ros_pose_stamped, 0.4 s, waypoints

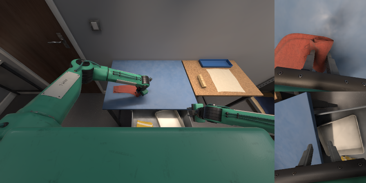R 359 -381 264, 39 1 -92, -92 -1 -39, 39. L 557 -25 203, 16 12 -98, -80 -56 -20, 28. Base. Head 0 57. Camera 124 -2 908, 54 0 -84, 0 -100 0
right_pose: {position: {x: 0.3588, y: -0.3810, z: 0.2643}, orientation: {x: -0.697, y: 0.689, z: -0.139, w: 0.143}}
right_gripper: {position: 0.0385}
left_pose: {position: {x: 0.5574, y: -0.0254, z: 0.2030}, orientation: {x: -0.883, y: 0.458, z: -0.045, w: 0.091}}
left_gripper: {position: 0.0277}
base: {forward: 0.0000, left: 0.0000, turn_left: 0.000}
head: {pan: 0.001, tilt: 0.999}

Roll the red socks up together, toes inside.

right_pose: {position: {x: 0.3592, y: -0.3810, z: 0.2641}, orientation: {x: -0.697, y: 0.689, z: -0.139, w: 0.143}}
left_pose: {position: {x: 0.5645, y: -0.0195, z: 0.2003}, orientation: {x: -0.883, y: 0.458, z: -0.047, w: 0.088}}
left_gripper: {position: 0.0098}
